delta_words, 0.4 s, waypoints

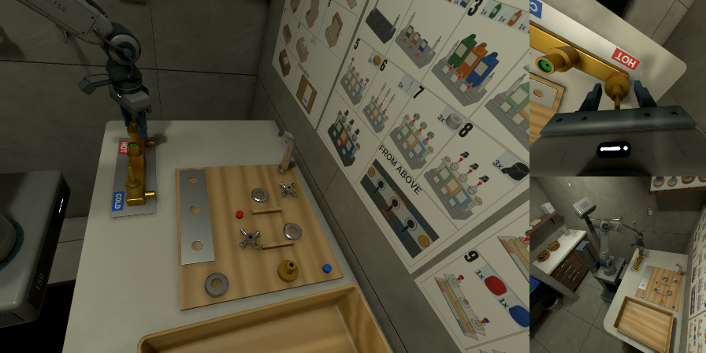R -273 479 603, 0 100 1, -77 -1 64, 58. Base. Camera 1432, 13 70 70, 98 -19 0

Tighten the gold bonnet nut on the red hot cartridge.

R right 1 down 1 ccw 41 B500500500
